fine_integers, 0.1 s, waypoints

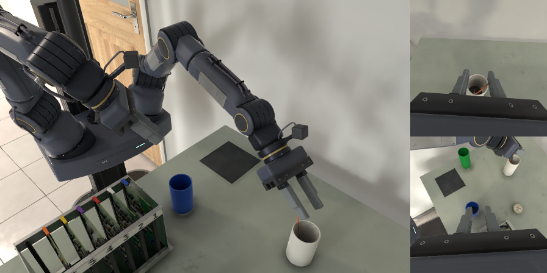R 542 -55 1091, 26 55 -80, 93 -37 4, 24. L 817 134 966, 83 -5 -56, -3 -100 4, 36. Camera 995 -276 1479, -61 48 -63, 62 78 -1
54237,-5511,109080,-22342,-15296,-7832,2400,81728,13352,96622,27313,-97,14438,3632

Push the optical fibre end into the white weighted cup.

54176,-5522,109108,-22395,-15325,-7739,2400,77113,13584,101436,27310,-92,14441,3632
